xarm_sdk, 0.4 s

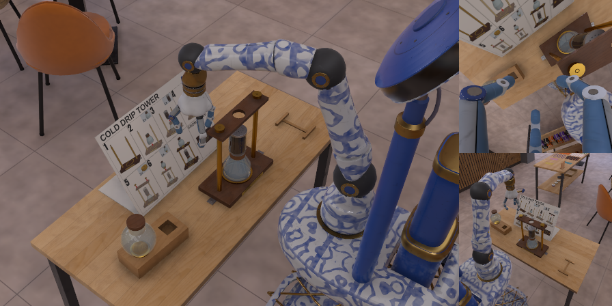R 492 112 330, 0 0 -100, -92 -39 0, 77, tips 0 -47 147, 41 24 147, -40 23 147. Base. Camera -211 1041 1435, 38 -59 -71, -84 -55 1
arm.set_servo_cartesian([491.7, 111.7, 330.3, 179.9, -0.2, -67.3])
arm.set_gripper_position(463)
arm.move_thumb(0.0, -46.6, 146.6)
arm.move_index(40.9, 23.6, 147.1)
arm.move_middle(-40.1, 23.2, 146.8)
base.move(0.0, 0.0, 0.0)

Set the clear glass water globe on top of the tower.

arm.set_servo_cartesian([503.0, 206.9, 290.8, 180.3, -0.2, -55.2])
arm.set_gripper_position(467)
arm.move_thumb(0.0, -47.2, 147.3)
arm.move_index(41.2, 23.8, 147.1)
arm.move_middle(-40.4, 23.3, 146.8)
base.move(0.0, -0.1, 0.0)
